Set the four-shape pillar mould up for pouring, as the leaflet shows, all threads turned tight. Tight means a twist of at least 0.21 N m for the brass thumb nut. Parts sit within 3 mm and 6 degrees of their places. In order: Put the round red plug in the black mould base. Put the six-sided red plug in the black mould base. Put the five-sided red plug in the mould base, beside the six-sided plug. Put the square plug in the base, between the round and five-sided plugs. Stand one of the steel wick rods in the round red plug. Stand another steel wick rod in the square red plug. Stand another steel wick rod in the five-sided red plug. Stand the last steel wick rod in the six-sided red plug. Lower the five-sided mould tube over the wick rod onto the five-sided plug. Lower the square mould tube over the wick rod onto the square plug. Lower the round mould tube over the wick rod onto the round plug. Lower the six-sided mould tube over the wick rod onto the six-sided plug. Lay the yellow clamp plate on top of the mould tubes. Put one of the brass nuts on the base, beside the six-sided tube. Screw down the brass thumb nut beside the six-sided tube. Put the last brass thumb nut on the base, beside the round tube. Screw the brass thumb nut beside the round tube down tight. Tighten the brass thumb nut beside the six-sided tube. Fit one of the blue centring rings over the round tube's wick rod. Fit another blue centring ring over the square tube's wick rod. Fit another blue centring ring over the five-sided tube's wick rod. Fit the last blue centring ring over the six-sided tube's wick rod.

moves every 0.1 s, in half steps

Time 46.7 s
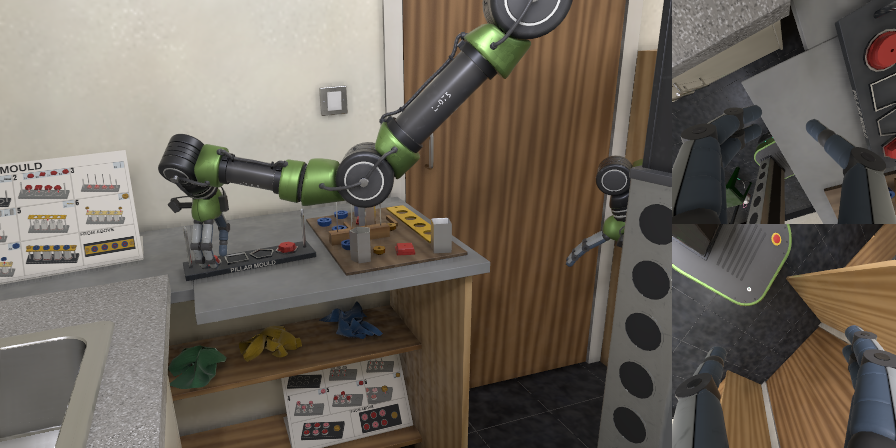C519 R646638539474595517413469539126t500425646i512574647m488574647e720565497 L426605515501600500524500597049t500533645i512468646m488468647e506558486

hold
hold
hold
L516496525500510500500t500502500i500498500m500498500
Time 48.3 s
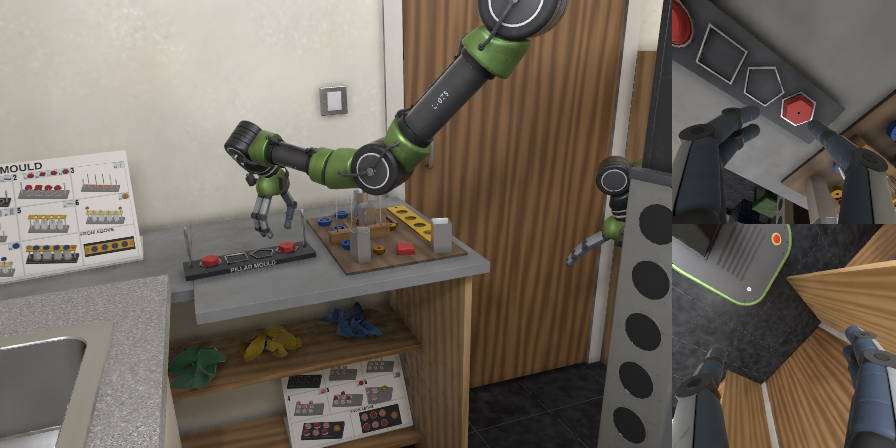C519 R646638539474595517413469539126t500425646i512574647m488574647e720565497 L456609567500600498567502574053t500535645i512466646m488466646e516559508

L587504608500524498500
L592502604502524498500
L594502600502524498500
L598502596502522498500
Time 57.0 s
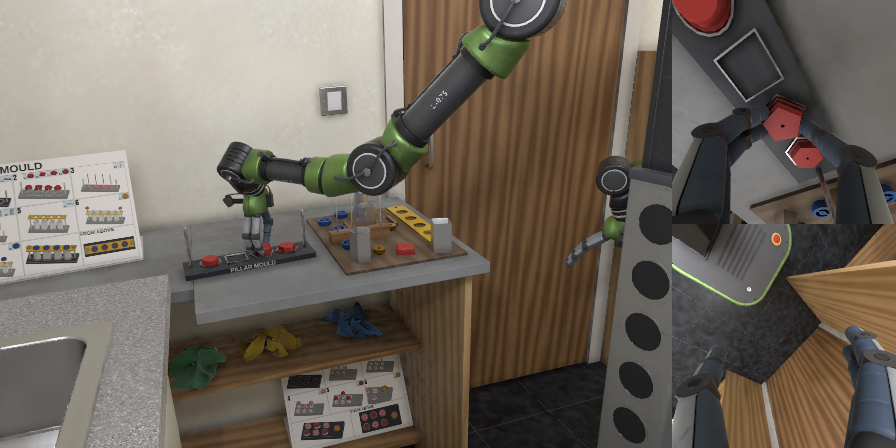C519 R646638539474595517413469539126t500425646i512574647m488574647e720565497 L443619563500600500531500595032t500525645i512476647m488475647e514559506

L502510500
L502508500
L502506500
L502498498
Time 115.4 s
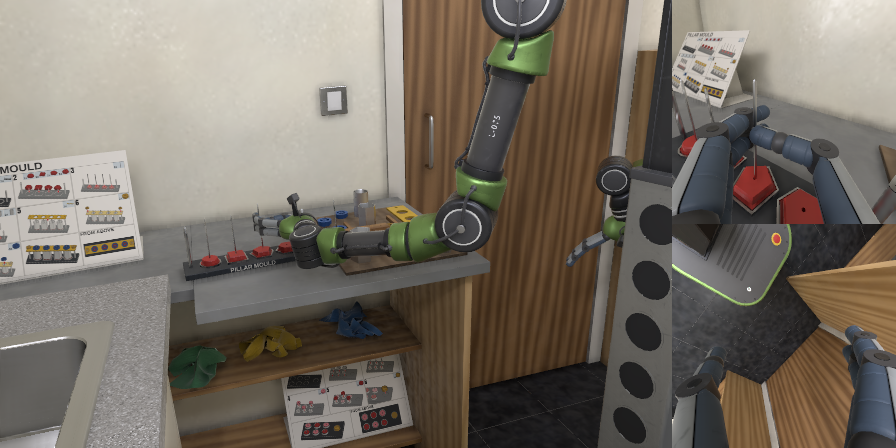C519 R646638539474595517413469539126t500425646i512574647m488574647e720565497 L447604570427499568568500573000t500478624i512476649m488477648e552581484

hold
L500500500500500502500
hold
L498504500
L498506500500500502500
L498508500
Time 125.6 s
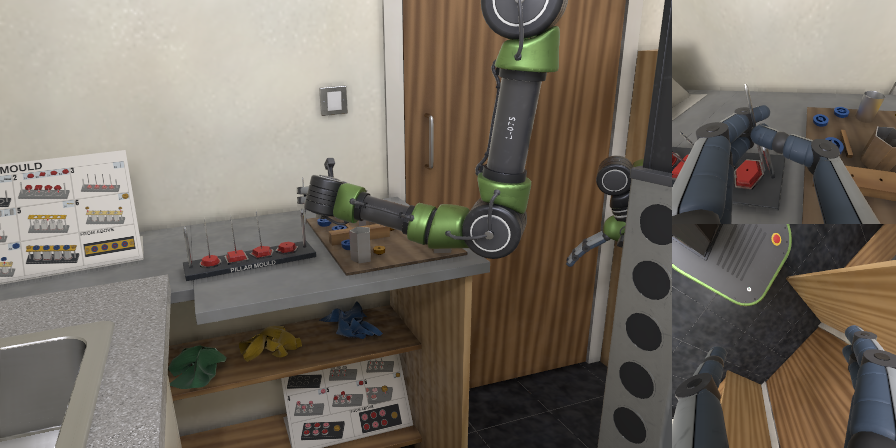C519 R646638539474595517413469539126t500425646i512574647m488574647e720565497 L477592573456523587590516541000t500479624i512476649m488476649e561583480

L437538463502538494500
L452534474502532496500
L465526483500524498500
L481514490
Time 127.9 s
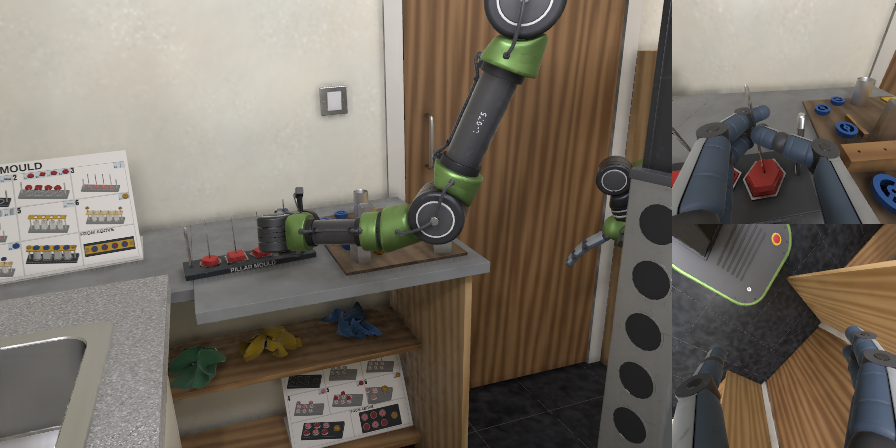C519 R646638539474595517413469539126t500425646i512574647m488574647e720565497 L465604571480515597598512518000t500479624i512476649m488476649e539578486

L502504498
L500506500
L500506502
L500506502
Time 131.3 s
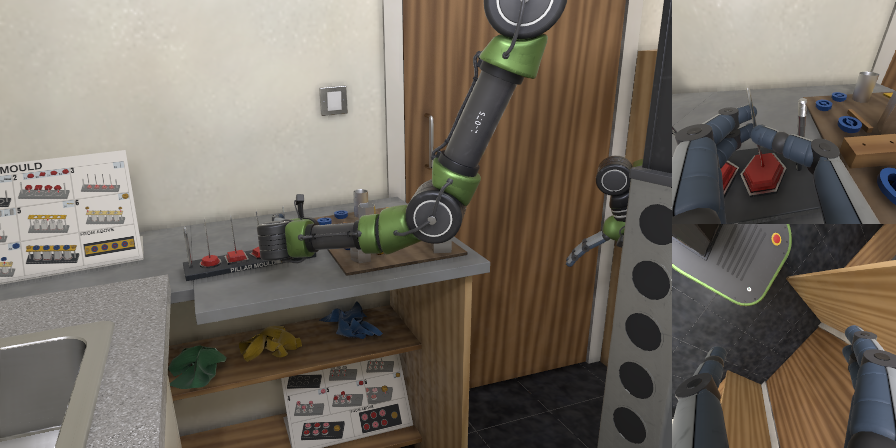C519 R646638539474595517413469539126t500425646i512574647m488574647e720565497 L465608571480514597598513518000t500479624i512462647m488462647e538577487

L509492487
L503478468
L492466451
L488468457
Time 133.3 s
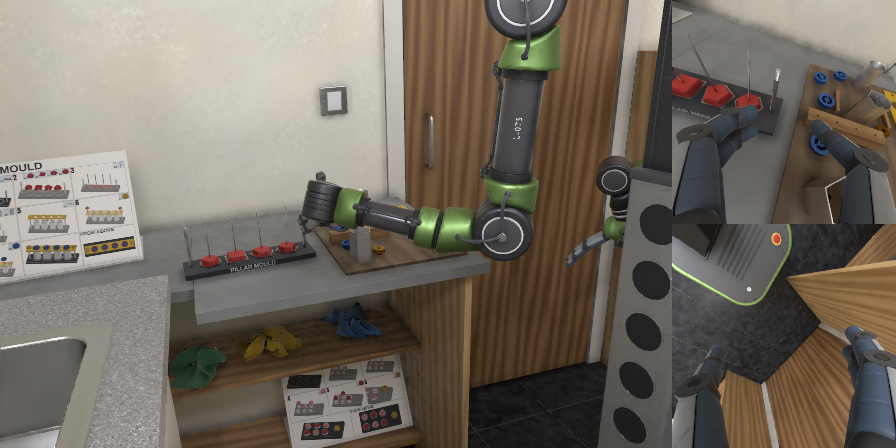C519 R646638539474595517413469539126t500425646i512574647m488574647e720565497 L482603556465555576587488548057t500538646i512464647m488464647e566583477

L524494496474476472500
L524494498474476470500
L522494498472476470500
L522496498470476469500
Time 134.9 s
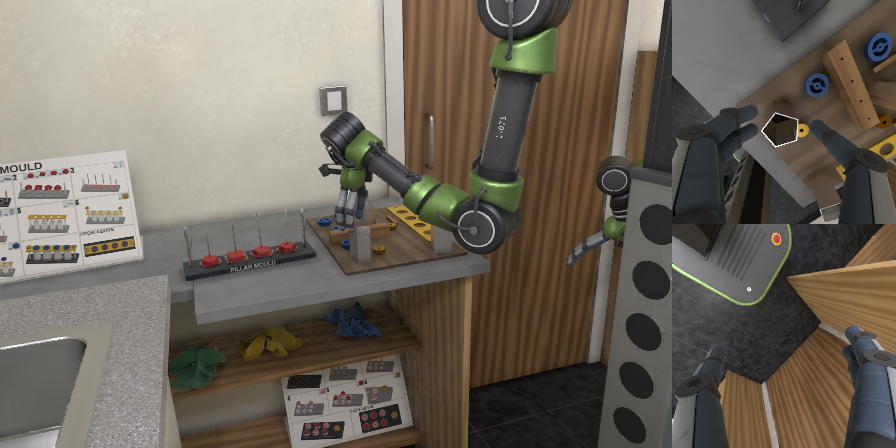C519 R646638539474595517413469539126t500425646i512574647m488574647e720565497 L502602552494599508540495591057t500538646i512464647m488464647e560583483

L531498493479486484500
L518498496487490491500
L510498497
hold
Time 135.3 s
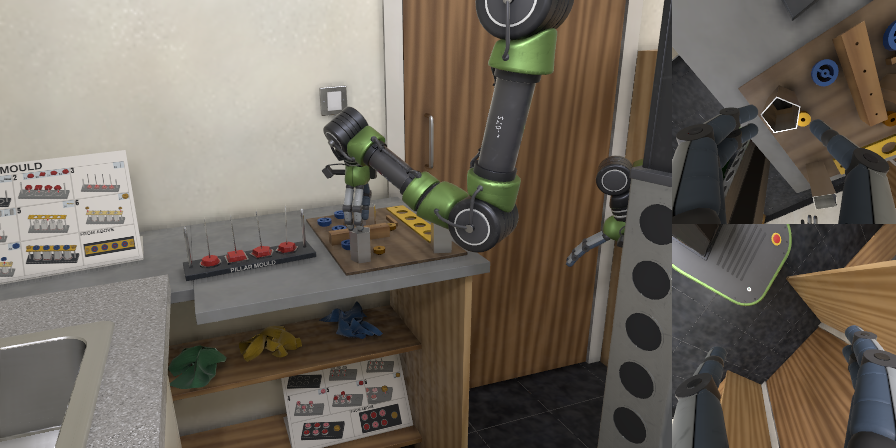C519 R646638539474595517413469539126t500425646i512574647m488574647e720565497 L505602552499600500535500594057t500538646i512464647m488464647e559582485

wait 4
L500500498
L498502498
hold
hold
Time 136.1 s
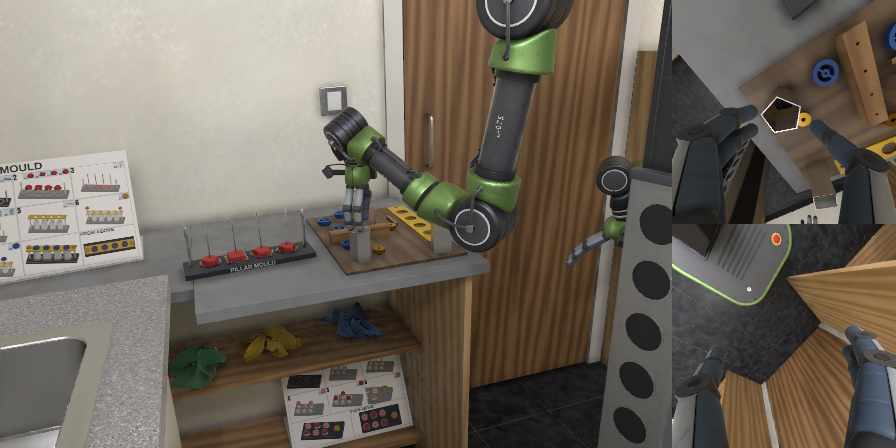C519 R646638539474595517413469539126t500425646i512574647m488574647e720565497 L505602551499600500535500594057t500538646i512464647m488464647e559582485

hold
L500516496500502498500t500496500i500503500m500503500
L500532496
L500544494t500497500i500503500
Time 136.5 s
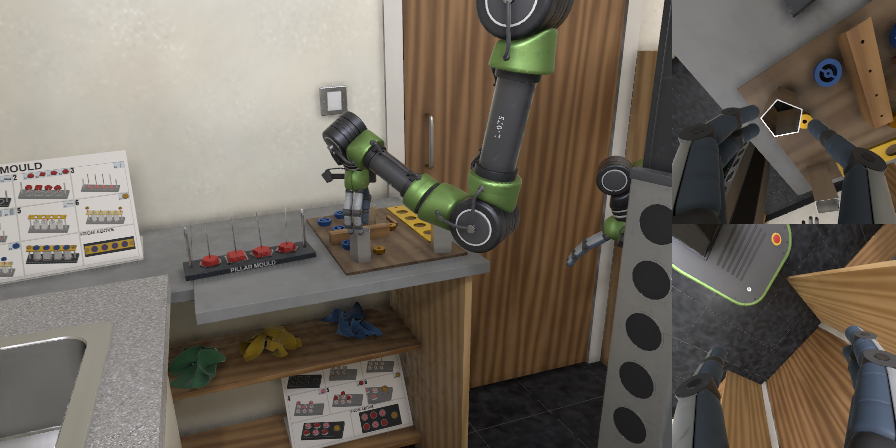C519 R646638539474595517413469539126t500425646i512574647m488574647e720565497 L505604551500600500535500593053t500535646i512465647m488465647e560582485

L500542496t500496499i500503499m500503499
L500528498t500499500i500501500m500501500
L500514498
Lt500501500
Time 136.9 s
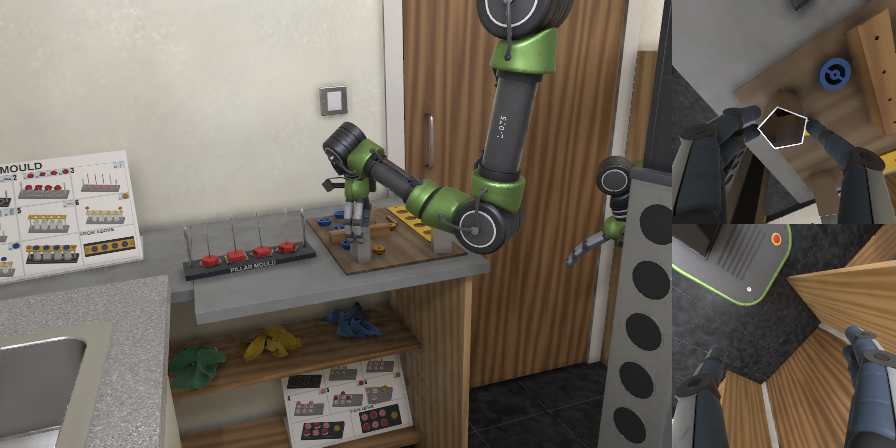C519 R646638539474595517413469539126t500425646i512574647m488574647e720565497 L505609551500600500536500593050t500533646i512467646m488467647e561583483

Lt500501500
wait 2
Lt500495500i500505500m500505500
hold
Lt500495500i500505500m500505500
Lt500495500i500505500m500506500
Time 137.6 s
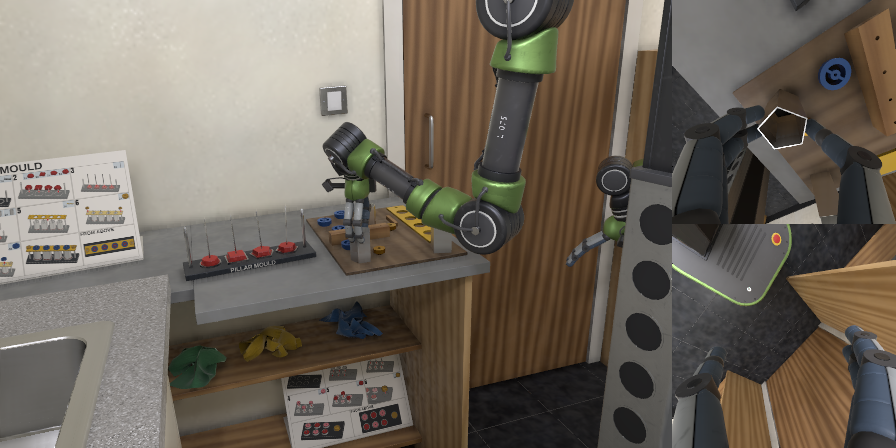C519 R646638539474595517413469539126t500425646i512574647m488574647e720565497 L505609551500600500536500593043t500530646i512471647m488471647e561583483

Lt500495500i500505500m500505500
Lt500500499i500501500m500501500
Lt500496499i500503499m500503499
Lt500491497i500506498m500507498
Lt500488497i500508498m500509498
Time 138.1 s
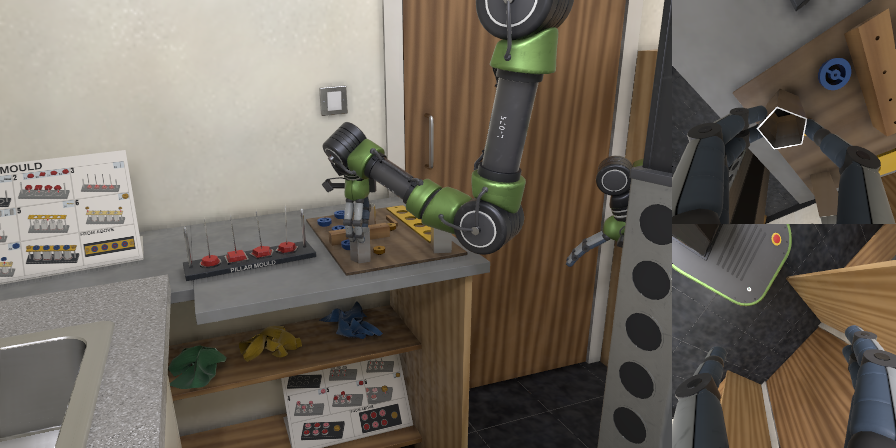C519 R646638539474595517413469539126t500425646i512574647m488574647e720565497 L505609551500600500536500593038t500528645i512473646m488473647e561583483

Lm500509498
Li500508498
hold
L500494498
L500484498
L488464499502500500500
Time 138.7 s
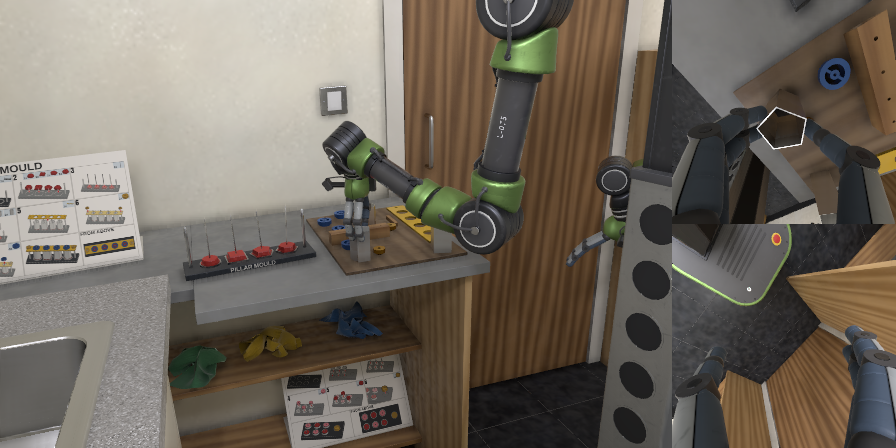C519 R646638539474595517413469539126t500425646i512574647m488574647e720565497 L505609551500600500536500593037t500527645i512473646m488473647e561583483

L466440497508498501500
L436424497512498501500
L410418501510496499500
L391422505504496496500
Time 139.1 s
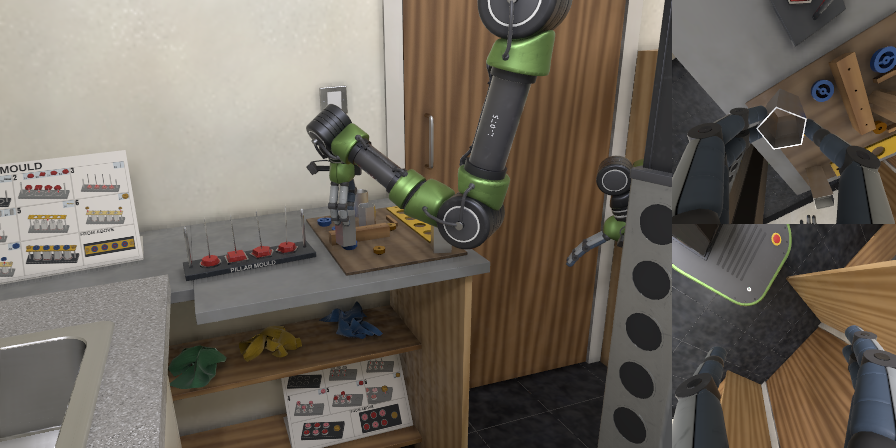C519 R646638539474595517413469539126t500425646i512574647m488574647e720565497 L494597551500600506534495594037t500527645i512473646m488473647e554581487

L381426510500494496500
L376428514
L374430516498496498500
L374432518
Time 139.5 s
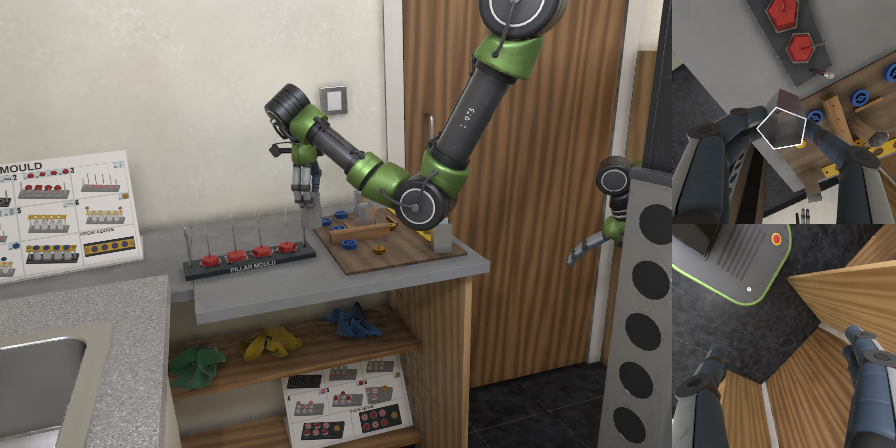C519 R646638539474595517413469539126t500425646i512574647m488574647e720565497 L474586554503600505532494595037t500527645i512473646m488473647e535574496

L374436522
L375444526498500502500
L379456536498500504500
L390470539496498506500
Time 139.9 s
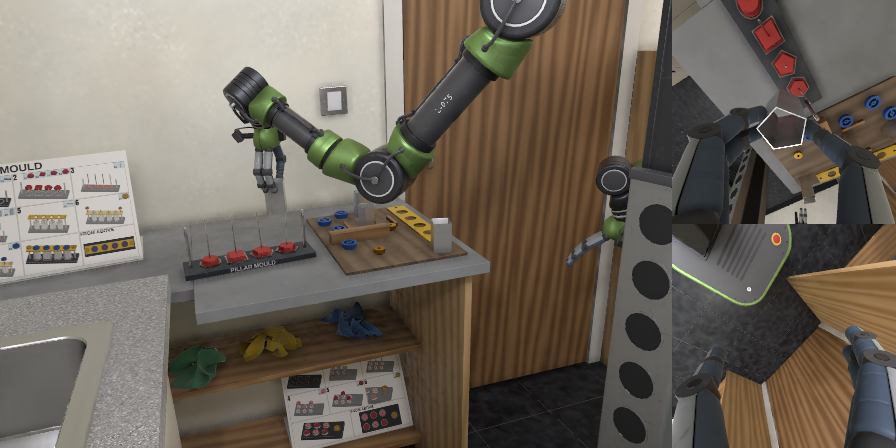C519 R646638539474595517413469539126t500425646i512574647m488574647e720565497 L453577558503600504532496595037t500527645i512473646m488473647e517562503

L412482541494498505500
L439492533
hold
L489498507
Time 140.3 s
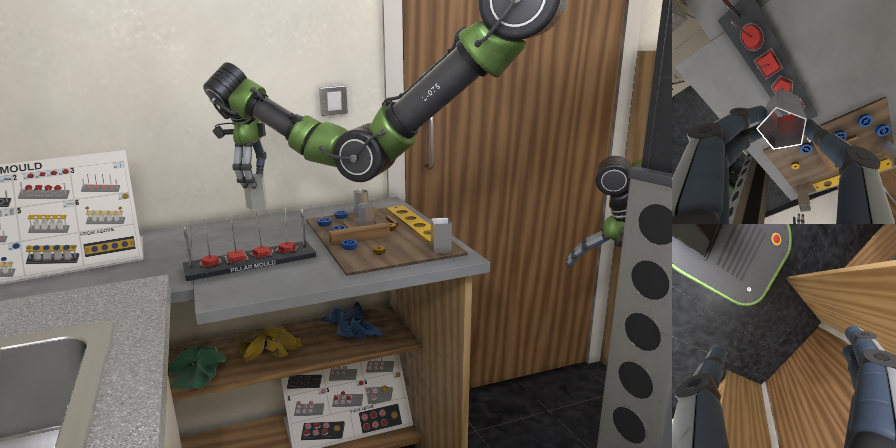C519 R646638539474595517413469539126t500425646i512574647m488574647e720565497 L443576563501600501531499595037t500527645i512474646m488473647e508552508

hold
hold
L502498498500500502500
L502498500
hold
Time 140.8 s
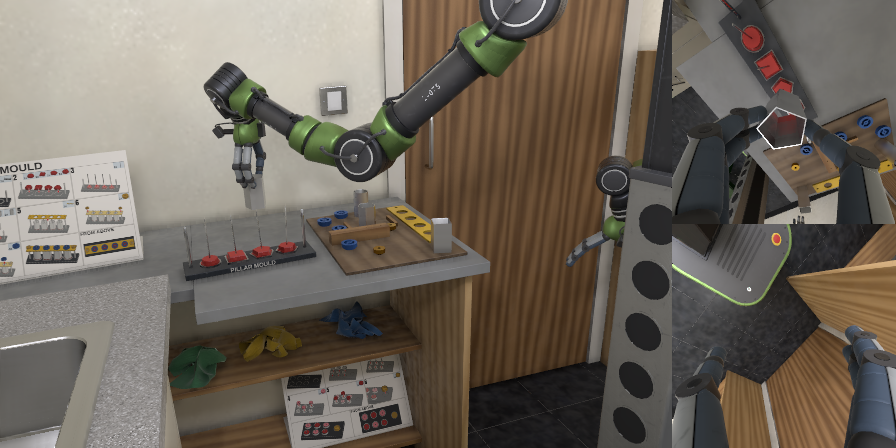C519 R646638539474595517413469539126t500425646i512574647m488574647e720565497 L443576563500600501531499595037t500527645i512474646m488473647e508552509

L504500500
L504518498
L504540498498498500500
L504566498496498500500
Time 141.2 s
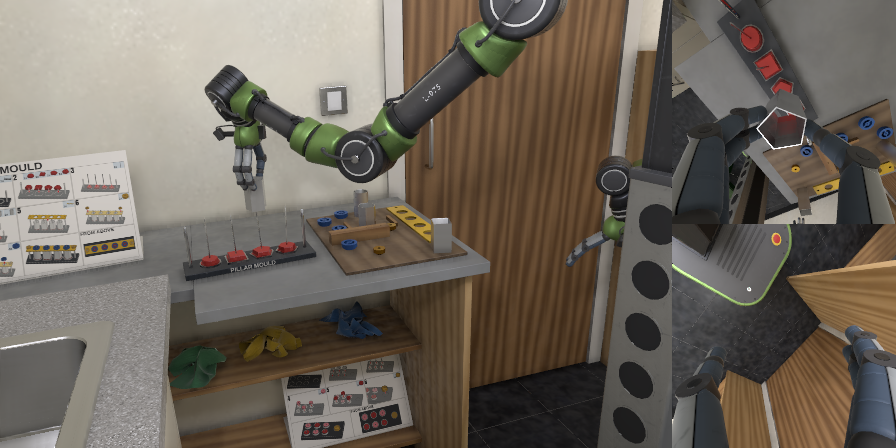C519 R646638539474595517413469539126t500425646i512574647m488574647e720565497 L443578563500600501531499595037t500527645i512474646m488473647e509553508

L504582500
L502590500
L502590500
L502580500
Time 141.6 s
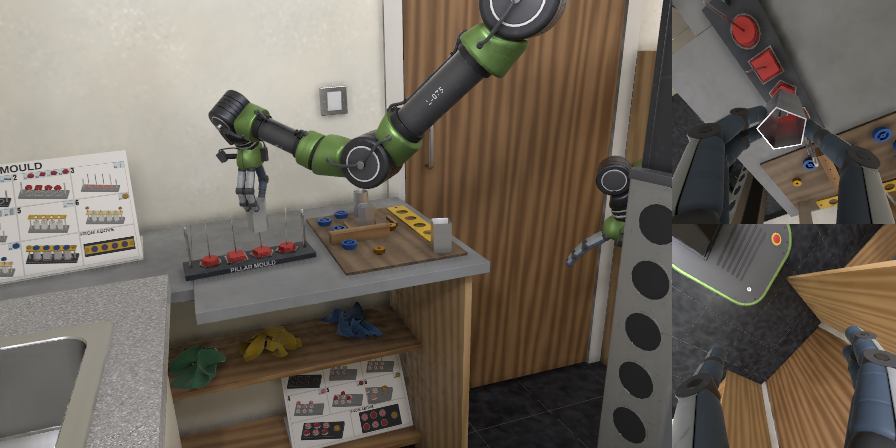C519 R646638539474595517413469539126t500425646i512574647m488574647e720565497 L443593564501600499530501595037t500527645i512474646m488473647e512556507

L502564498
L502540498
hold
hold
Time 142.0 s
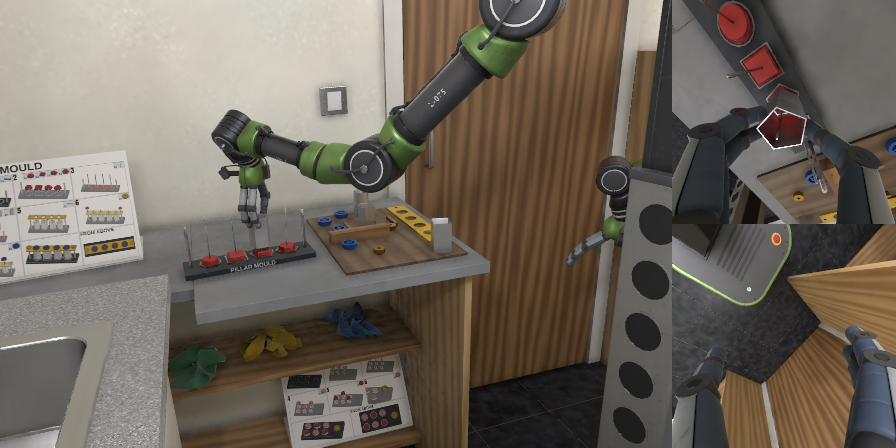C519 R646638539474595517413469539126t500425646i512574647m488574647e720565497 L443601564500600499530501595037t500527645i512474646m488473647e513557507

hold
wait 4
L504496500
hold
hold
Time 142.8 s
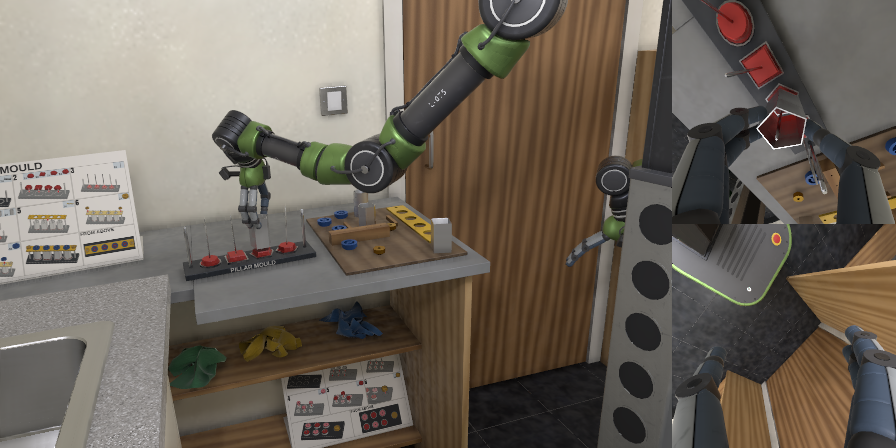C519 R646638539474595517413469539126t500425646i512574647m488574647e720565497 L443602564500600499530501595037t500527645i512474646m488473647e513558507

L502496498
L502496498
hold
L502498498
L502502498
L502506496500502502500
L502510496
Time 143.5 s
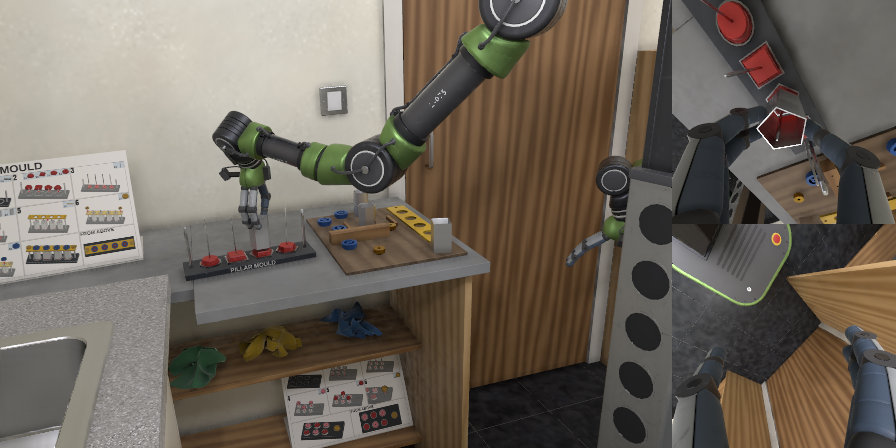C519 R646638539474595517413469539126t500425646i512574647m488574647e720565497 L443602563500600499531501595037t500527645i512474646m488473647e513558507

L502512496
L502512498
L502512498m500510497
L502512500
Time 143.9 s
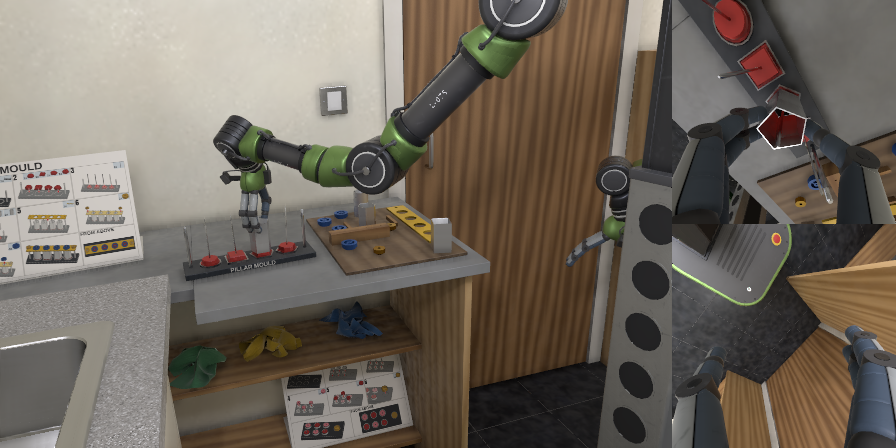C519 R646638539474595517413469539126t500425646i512574647m488574647e720565497 L443605563500600499531501595037t500527645i512474646m488473647e514558506

L502512500
L502510500
L502506498
hold
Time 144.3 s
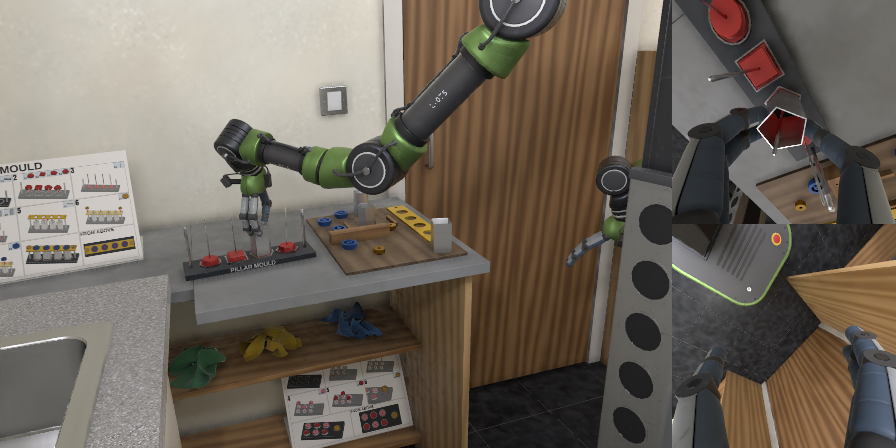C519 R646638539474595517413469539126t500425646i512574647m488574647e720565497 L443606563499600499531501595037t500527645i512474646m488474646e514558506

L502500498
hold
hold
Lt500495499i500504499m500505499
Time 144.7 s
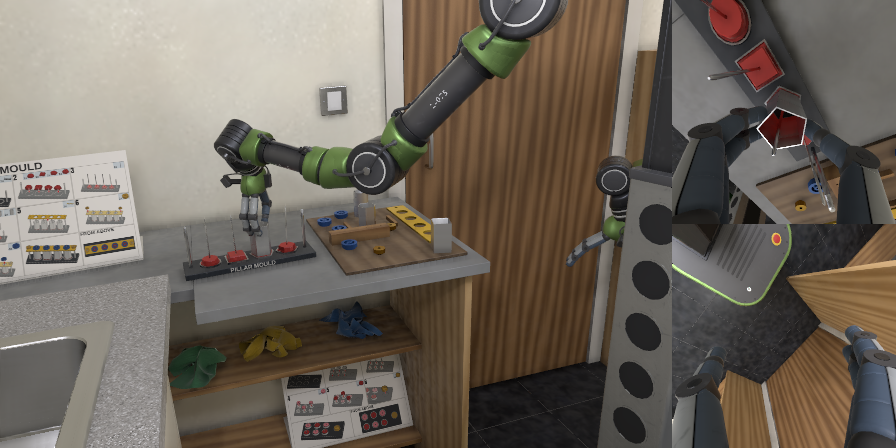C519 R646638539474595517413469539126t500425646i512574647m488574647e720565497 L443606563499600499531501595037t500527645i512474646m488474646e514558506

Lt500501500i500500501m500501500
Lt500502500i500498500m500499500
Lt500503500i500497500m500497500
Lt500503500i500496500m500496500
Lt500508500i500492500m500491500
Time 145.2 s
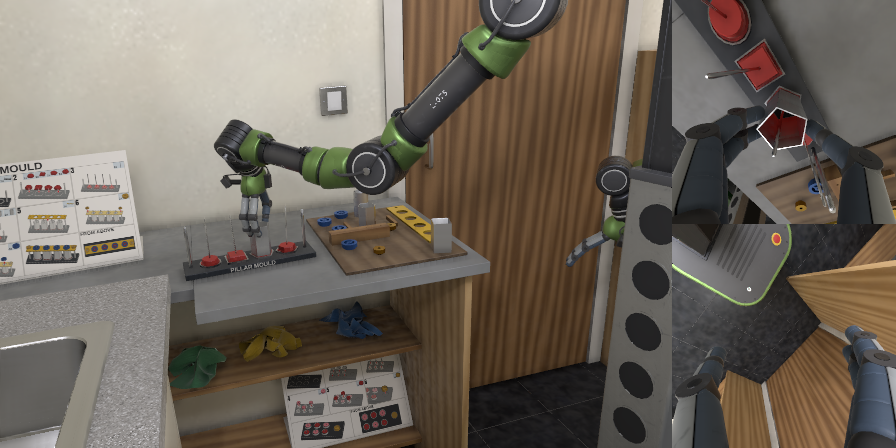C519 R646638539474595517413469539126t500425646i512574647m488574647e720565497 L443607563499600499531501595043t500531645i512471647m488471647e514558506

Lt500508500i500492500m500492500
hold
hold
hold
L502488498
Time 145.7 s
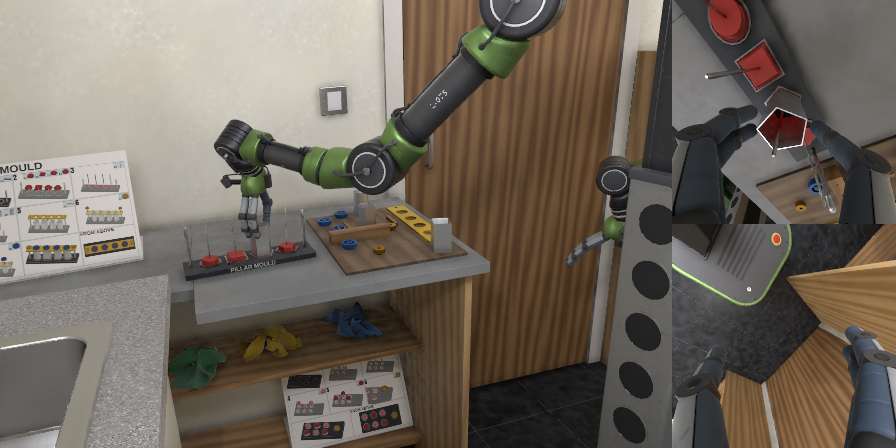C519 R646638539474595517413469539126t500425646i512574647m488574647e720565497 L443607563499600499531501595058t500538645i512463646m488463647e514558506

L502470498
L502450498
L502432498
L516426499498498500500
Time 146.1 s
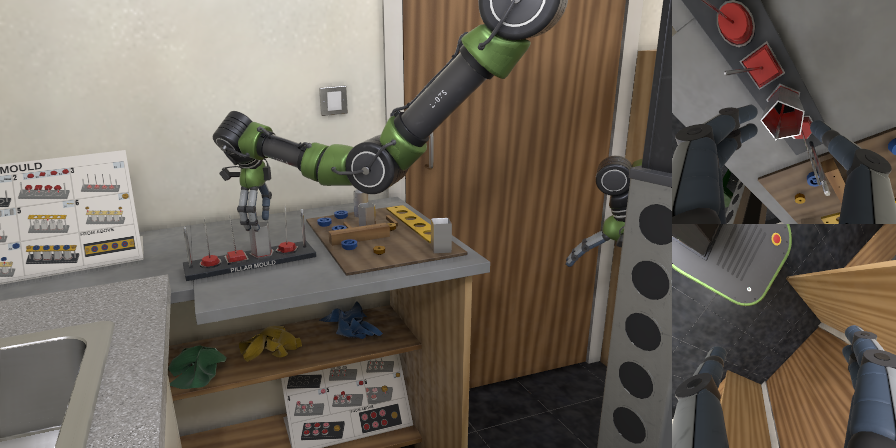C519 R646638539474595517413469539126t500425646i512574647m488574647e720565497 L443601563499600499531501595058t500538645i512463646m488463647e513558506

L540422499498494500500
L572434498496488500500
L603450496496486500500
L625472492496484500500
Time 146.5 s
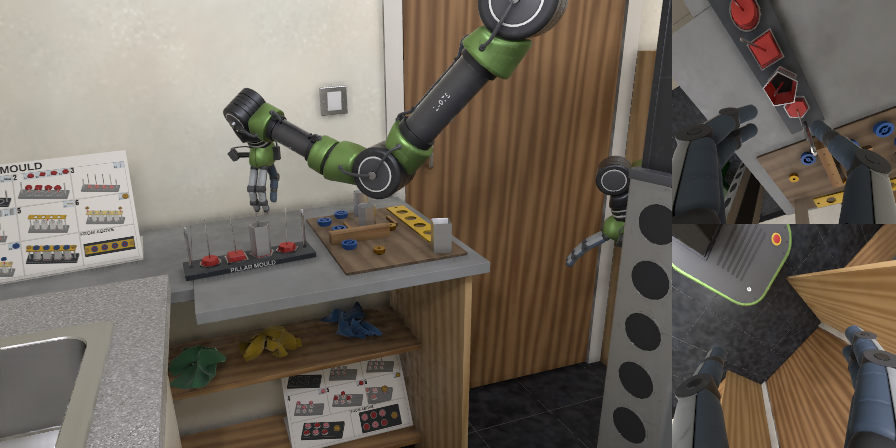C519 R646638539474595517413469539126t500425646i512574647m488574647e720565497 L452590563499600497526503596058t500538645i512463646m488463647e518562506

L635490491496484500500
L639502489496484500500
L639508491496484500500
L639510493498486498500
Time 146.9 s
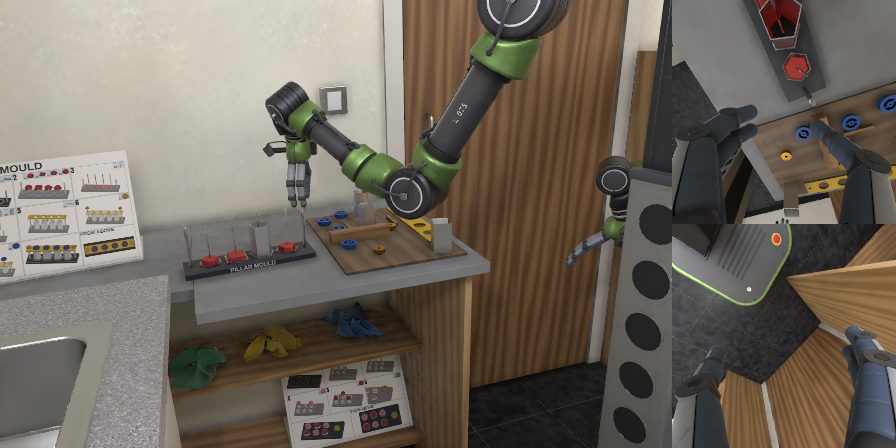C519 R646638539474595517413469539126t500425646i512574647m488574647e720565497 L474589562499600495517505598058t500538645i512463646m488463647e534572502

L639512493498488498500
L639514495
L639516495500494500500
L639518495
